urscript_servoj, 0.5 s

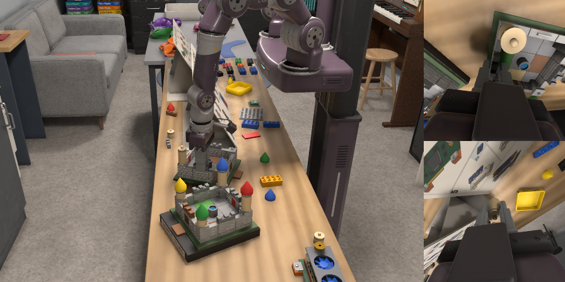R joints 32 16 37 111 0 17 5, 317 -350 177, 0 0 -100, -61 -80 0, 24. L joints 25 36 42 90 1 11 -47, 371 333 69, 0 0 -100, -36 -93 0, 23. Torso joints 805. Base. Camera 409 1455 770, -5 -87 -48, -100 6 0
servoj([0.5636, 0.2758, 0.6391, 1.9357, 0.0085, 0.2903, 0.0794]) # right
rq_move(189) # right
servoj([0.4389, 0.6366, 0.7409, 1.5772, 0.0097, 0.1864, -0.8144]) # left
rq_move(194) # left
set_torso([0.805])
set_base([0.000, 0.000, 0.0000])

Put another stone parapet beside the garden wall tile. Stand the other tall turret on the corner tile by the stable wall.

servoj([0.4278, 0.0157, 0.5206, 2.0909, -0.0017, 0.5124, 0.2105]) # right
rq_move(255) # right
servoj([0.6901, 0.4488, 0.8043, 1.7928, 0.0085, 0.0967, -1.0557]) # left
rq_move(120) # left
